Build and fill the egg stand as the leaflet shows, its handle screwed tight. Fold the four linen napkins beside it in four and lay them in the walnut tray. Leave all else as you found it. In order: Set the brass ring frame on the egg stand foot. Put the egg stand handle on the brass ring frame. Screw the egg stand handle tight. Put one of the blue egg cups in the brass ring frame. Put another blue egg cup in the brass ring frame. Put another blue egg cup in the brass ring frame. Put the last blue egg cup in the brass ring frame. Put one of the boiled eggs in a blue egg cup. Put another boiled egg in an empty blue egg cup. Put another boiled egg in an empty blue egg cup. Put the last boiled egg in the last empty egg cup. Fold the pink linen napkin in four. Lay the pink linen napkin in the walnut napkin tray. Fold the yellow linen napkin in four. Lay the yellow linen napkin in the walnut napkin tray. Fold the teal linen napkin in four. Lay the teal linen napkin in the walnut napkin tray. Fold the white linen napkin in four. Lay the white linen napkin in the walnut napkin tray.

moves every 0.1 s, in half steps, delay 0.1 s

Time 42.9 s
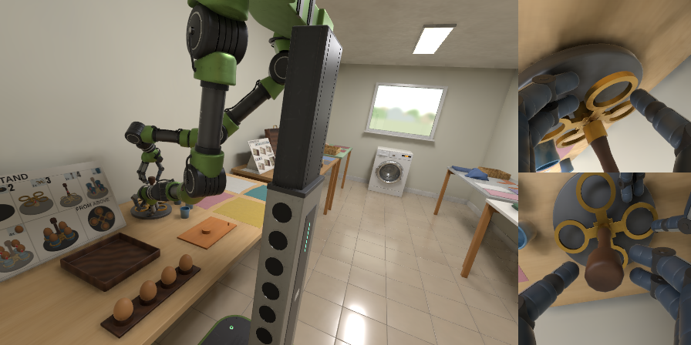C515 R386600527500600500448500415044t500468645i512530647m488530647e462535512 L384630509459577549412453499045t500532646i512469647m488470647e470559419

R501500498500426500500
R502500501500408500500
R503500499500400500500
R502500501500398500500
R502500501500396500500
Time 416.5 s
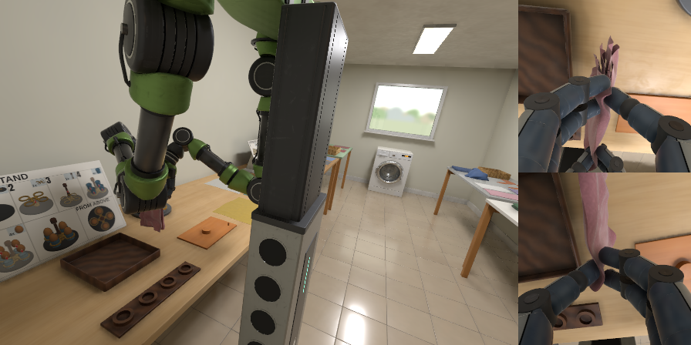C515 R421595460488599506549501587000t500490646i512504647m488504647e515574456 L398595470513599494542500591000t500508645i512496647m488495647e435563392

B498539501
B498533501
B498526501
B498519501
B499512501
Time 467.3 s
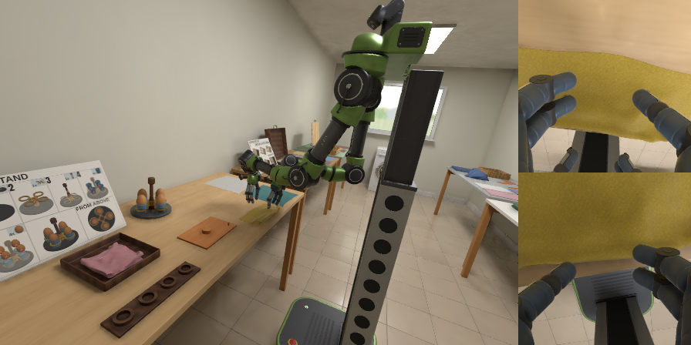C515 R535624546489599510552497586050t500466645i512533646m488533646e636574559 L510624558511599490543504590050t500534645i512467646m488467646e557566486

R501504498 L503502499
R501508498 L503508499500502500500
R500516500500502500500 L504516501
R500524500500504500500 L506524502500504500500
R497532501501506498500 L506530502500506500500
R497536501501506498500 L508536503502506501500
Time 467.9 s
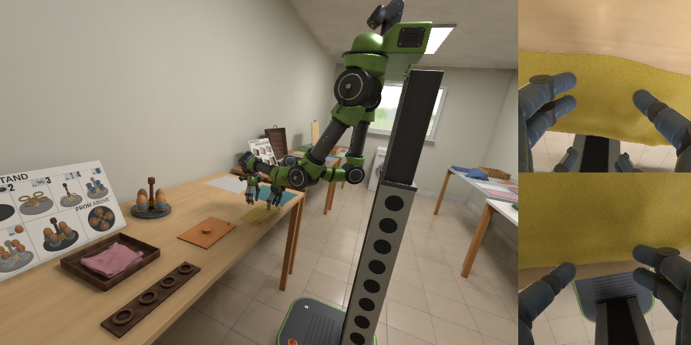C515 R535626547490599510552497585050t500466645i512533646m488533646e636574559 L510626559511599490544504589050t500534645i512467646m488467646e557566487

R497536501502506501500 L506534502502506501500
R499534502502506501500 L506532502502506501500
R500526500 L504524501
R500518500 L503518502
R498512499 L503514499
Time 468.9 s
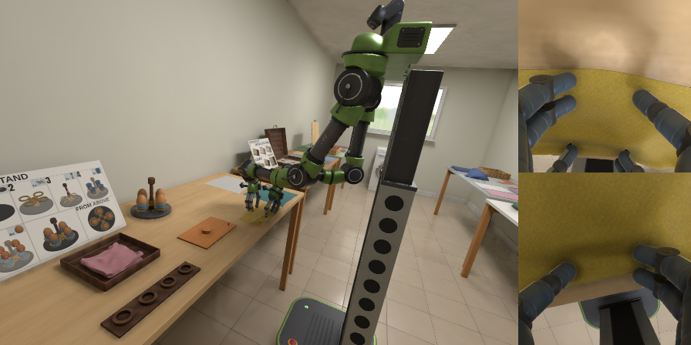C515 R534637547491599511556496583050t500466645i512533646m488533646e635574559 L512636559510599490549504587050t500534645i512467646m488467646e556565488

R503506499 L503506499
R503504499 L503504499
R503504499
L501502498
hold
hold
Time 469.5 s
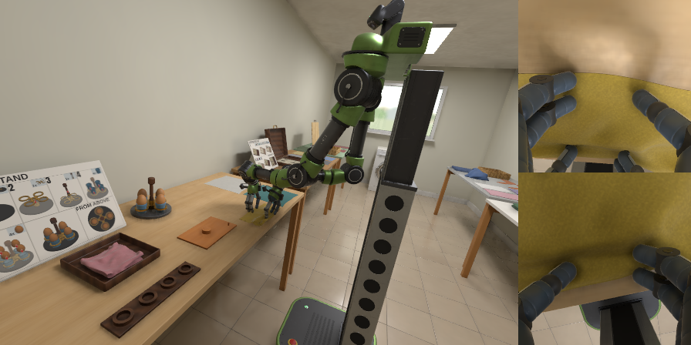C515 R534638547490599511556497583050t500466645i512533646m488533646e635574559 L512638559510599491549503587049t500534645i512467646m488467646e556565488

R503498499t500500501
R501496498502498501500
R500494500503496502500
R497494501505494503500
R496496502505494503500 L501502498t500501501
R497500501503494502500
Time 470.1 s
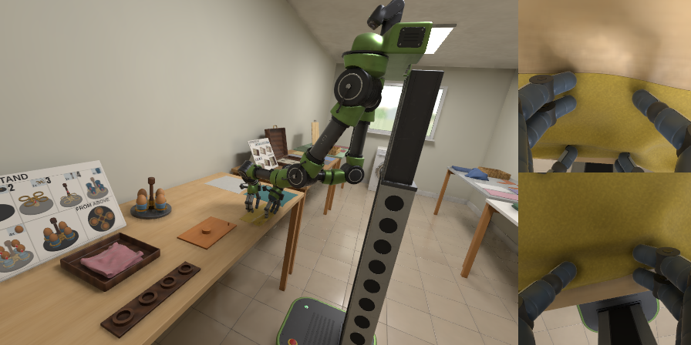C515 R534637547489599512554496584050t500466646i512533646m488533646e636574559 L512638559510599491549503587049t500534645i512467646m488467646e556565488

R497504501
R500506500
Rt500500499 Lt500502500
hold
hold
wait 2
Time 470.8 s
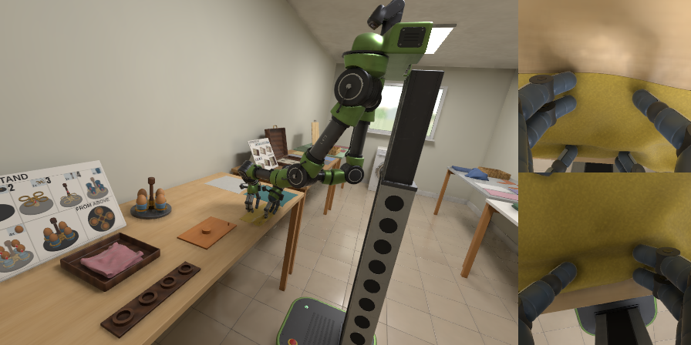C515 R533638547488598513553496585049t500466645i512533646m488533646e635574559 L512638559510599491549503587050t500534645i512467646m488467646e556565488

Rt500503500i500496500m500496500 Lt500497500i500504500m500504500
R501502498503500499500t500504500i500495500m500495500 L501502498497500501500t500495500i500505500m500505500
hold
R501502498504500498500t500504500i500495500m500495500 Lt500495500i500505500m500505500
Rt500504500i500495500m500495500 L501504498496502502500t500495500i500505500m500505500
Rm500495500 Lt500495500i500505500
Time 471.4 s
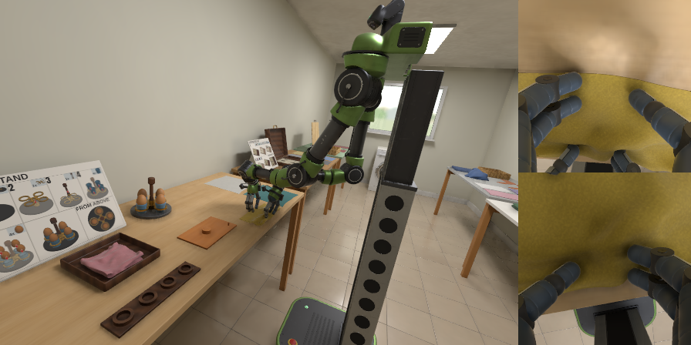C515 R533638547488598514553494585040t500470645i512528646m488527646e635574559 L512638560510599490549504587040t500530645i512473647m488473646e556565488

R503504499502500497500t500504500i500495500m500495500 Lt500495500i500505500m500504500
R503504499504500498500i500496500m500495500 L502504497496500502500t500495500i500505500m500504500
R503504499505502496500t500504500i500495500m500495500 Lt500495500i500505500m500504500
Ri500495500m500495500 L502504497496500502500t500495500i500505500m500504500
Rt500503501m500495500 L502504497494500501500t500496500i500505500m500504500
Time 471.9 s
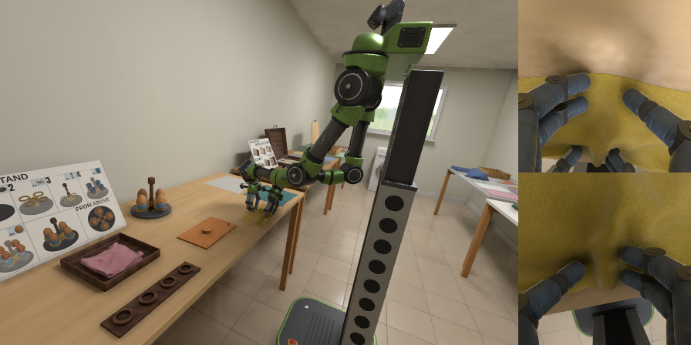C515 R533638547489598516553492585029t500474645i512521646m488520647e634574559 L512638560509599489549506587028t500524645i512480646m488479646e556565489

Rt500503501i500495500m500495500 Lt500496500i500505500m500504500
Rt500503501i500495500m500495500 L502504497493500503500t500496500i500505500m500504500
R504504501t500504500i500495500m500495500 L504504498493502503500t500496500i500505500m500504500
Rt500505500i500495500m500495500 Lt500496500i500505500m500504500
Rt500505500i500495500m500495500 Lt500497501i500505500m500504500
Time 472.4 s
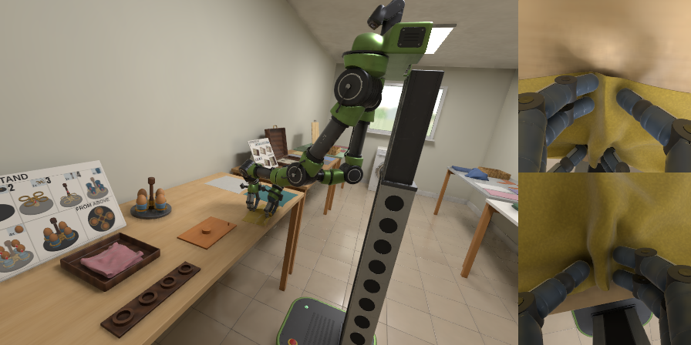C515 R533638547490598516553492584018t500479645i512515647m488513647e634574559 L512638560508599485549509586016t500518645i512487647m488484646e556564490

R503504499501500498500t500504500i500495500m500495500 Lt500497501i500505500m500504500
Rt500504500i500495500m500495500 Lt500497501i500505500m500504500
Rt500504500i500495500m500495500 Lt500496500i500505500m500504500
Rt500504500i500495500m500495500 Lt500495500i500505500m500505500
Rt500504500i500494500m500495500 Li500505500m500505500
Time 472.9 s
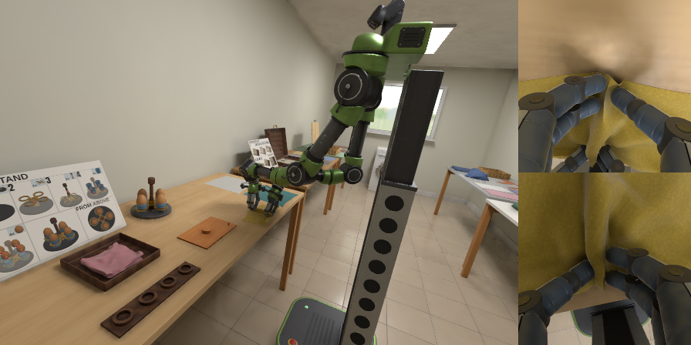C515 R533638547490598517553491584006t500485645i512509647m488507647e634574559 L512638560508599485550509586005t500513645i512494647m488490646e556564490

Rt500505500i500494500m500495500 Lt500496500i500505500m500505500
Rt500505500i500494499m500495500 Lt500496500i500504500m500505500
Rt500506500i500494499 L502504497t500495500i500504500m500505500
Rt500503499i500496498m500498499 Lt500494500i500501500m500506500
Rt500512495i500489495m500490496 Lt500494498i500506498m500505498
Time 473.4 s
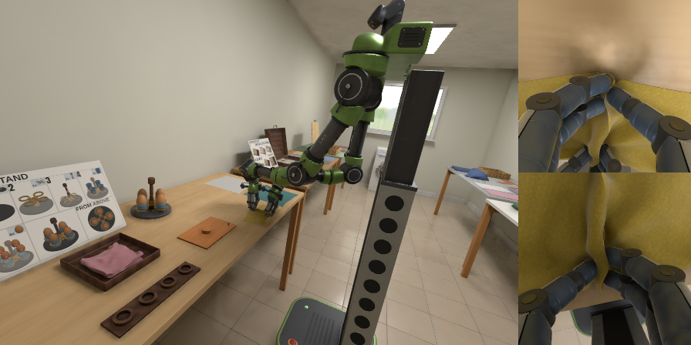C515 R533637547490598517553491584001t500487647i512506648m488504648e633574559 L512637560507599485550510586000t500510646i512496648m488495648e556564490

Rt500521489i500481491m500483491 Lt500484492i500514494m500513494
Rt500526486i500477488m500479489 Lt500476486i500521489m500520489
R503504499t500526486 Lt500474485i500523488m500521489
hold
hold
hold
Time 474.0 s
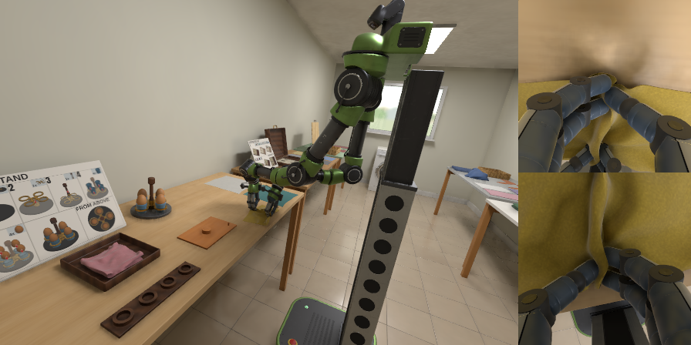C515 R533638547490598517553491584000t500488646i512504648m488502647e633574559 L512638560507599484550510586000t500508646i512497647m488498646e556564490

hold
hold
hold
Lm500518490
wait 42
L501504498497498501500t500481489i500516492m500512493
L501504498496498502500t500499497i500496498m500494499
L501504498496496502500t500519500i500481500m500477501
Lt500525501i500475501m500471501
L503500499498496499500t500528501i500474500m500473500
Lt500525500i500480499m500484499
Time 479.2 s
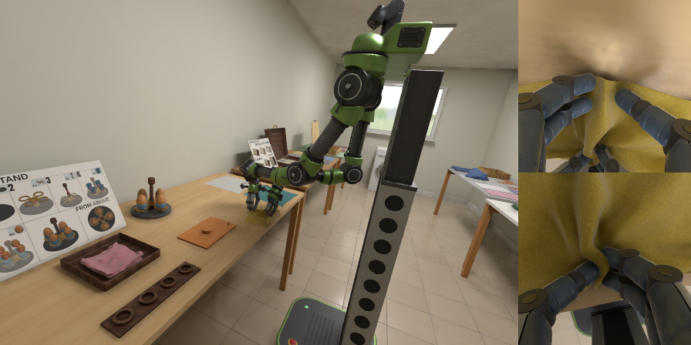C515 R533638547490598517553491584000t500489646i512503647m488502647e634574559 L511638559507598483548512587026t500521644i512480647m488477647e556564491

L504504498501496498500t500521500i500490500m500493500
Lt500516500i500496500m500498500
L504506498504496498500
L503504499502496497500t500508501
L503504499502496497500t500506502
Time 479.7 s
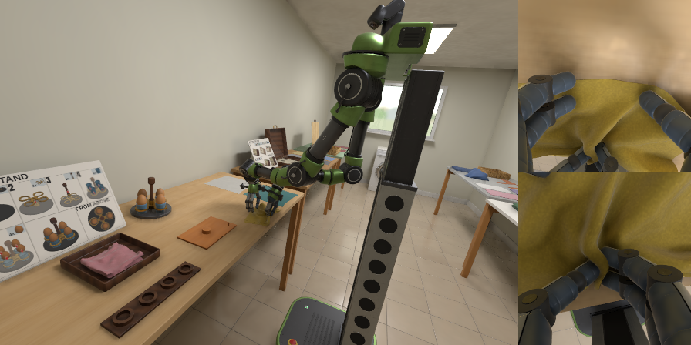C515 R533638547490598517553491584000t500489646i512503647m488502647e634574559 L512638559509598485546510588056t500540644i512467646m488467647e556564490

L501504498501496498500t500504502
L503504499500496500500t500502502
L503504499500496500500t500501501
L503504499500496500500t500500501
L501504498500494500500t500499501
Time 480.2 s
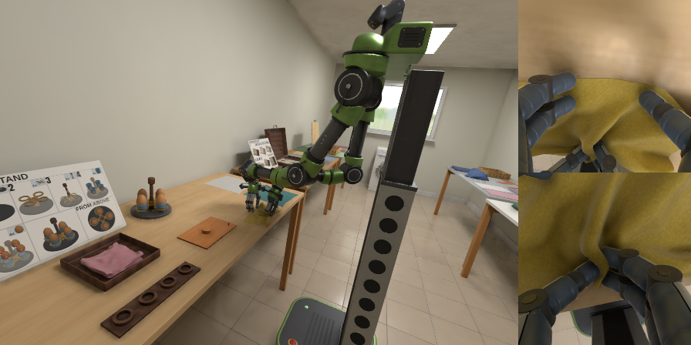C515 R533638547490598517553491584000t500489646i512503647m488502647e634574559 L512637559511599487544507589056t500540645i512467646m488467646e556565489

L501504498t500499501
L501504498500496500500t500498501
Lt500497500
Lt500497500
Lt500497500
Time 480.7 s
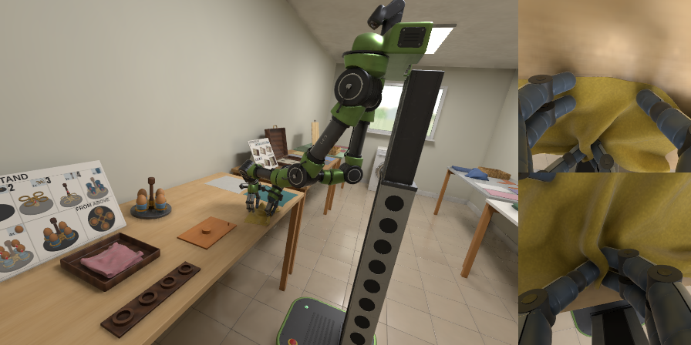C515 R533638547490598517553491584000t500489646i512503647m488502647e634574559 L512637560512599488542506591053t500537646i512467646m488467646e556565488

Lt500497500
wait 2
Lt500498500
hold
L502504497497498501500
L502502497494494498500
L504502498491488499500
L505500496489482498500
L505502496491480499500
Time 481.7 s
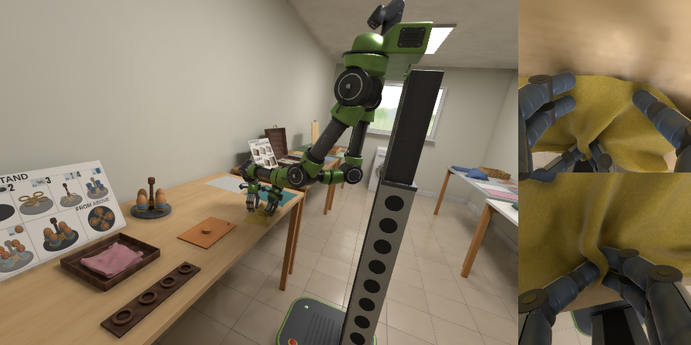C515 R533638547490598517553491584000t500489646i512503647m488502647e634574559 L512637559513598486539508592050t500534646i512467646m488467646e556565489

L506502494492478497500
L506502494494480498500
L506504494498484499500
L505504496500490500500
L502506497503494499500
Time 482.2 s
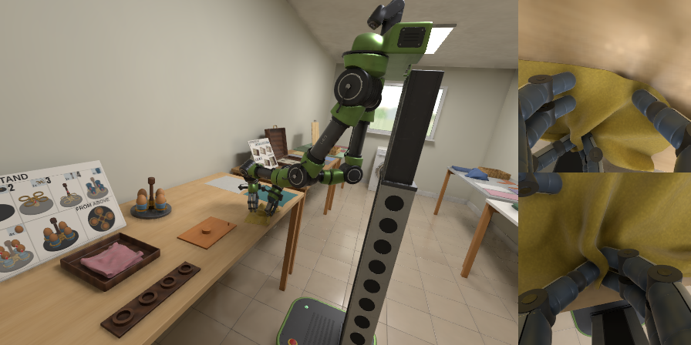C515 R533638547490598517553491584000t500489646i512503647m488502647e634574559 L513637559516597484526511596050t500533646i512467646m488467646e557565488

L502506497
Lt500501500
hold
hold
L502504497500502500500t500495500i500505500m500505500
L501504498500506500500
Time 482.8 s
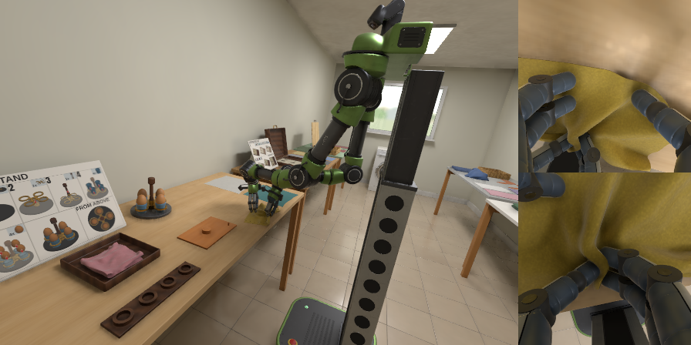C515 R533638547490598517553491584000t500489646i512503647m488502647e634574559 L513637559517598487524509597049t500533645i512467646m488467646e558566487

L499504497500508500500m500505500
L499504497499510502500t500495500i500505500m500505500
L501504496499512502500i500505500m500505500
L502504497499512502500t500499500i500501500m500501500
Lt500494499i500504499m500504499
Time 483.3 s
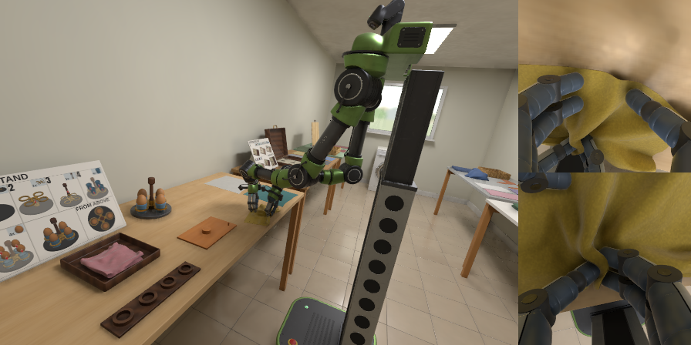C515 R533638547490598517553491584000t500489646i512503647m488502647e634574559 L513637559516598486530508595036t500527645i512474646m488474647e557565488

Lt500487497i500509498m500510498
Lt500482494i500514496m500514496
L502500497500502500500
Lt500509503i500495502m500494502
hold
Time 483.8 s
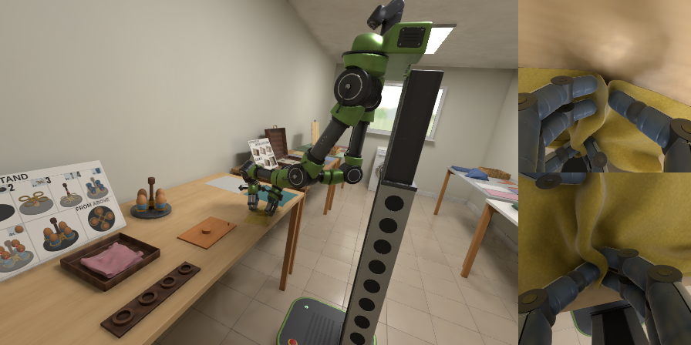C515 R533638547490598517553491584000t500489646i512503647m488502647e634574559 L513638559515598486533508594007t500511640i512486643m488487643e557565488

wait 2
Lt500504501
L502502501t500504501i500499500
L502504501501500498500t500504501
Lt500505501
L501506498
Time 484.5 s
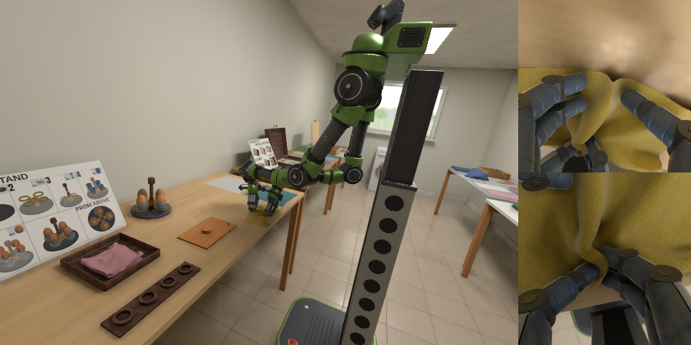C515 R533638547490598517553491584000t500489646i512503647m488502647e634574559 L513638559515598486533508594029t500523645i512476646m488476647e557565488

hold
Lt500506502
Lt500499501i500505500m500505500
L503506499499502502500t500497501
L501506498499504502500t500497501m500505500
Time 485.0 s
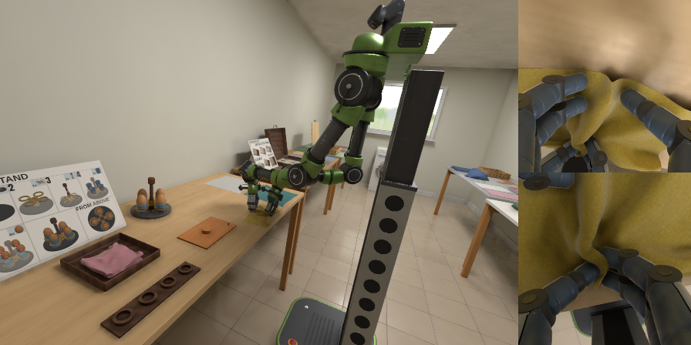C515 R533638547490598517553491584000t500489646i512503647m488502647e634574559 L513638559516598487533507594027t500522645i512478647m488478647e556565488

L501506498496508502500t500496501i500505500m500505500
L501506496496510502500t500496500i500505500m500505500
L501506496493510503500t500495500i500505500m500505500
L501508496493510503500t500495500i500505500m500505500
L501506496495510504500t500495500i500505500m500505500
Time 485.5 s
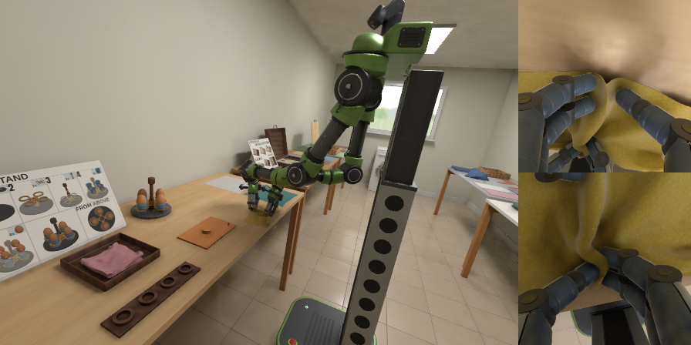C515 R533638547490598517553491584000t500489646i512503647m488502647e634574559 L513638559514598485539509592015t500518645i512485647m488485647e556565489

L501506496496510502500t500496500i500505500m500505500
L502506494499510502500t500496500i500505500m500505500
L501506496500510500500t500496500i500505500m500506500
Lt500496501i500505500m500506500
L501506496500504500500t500496501i500505500m500506500
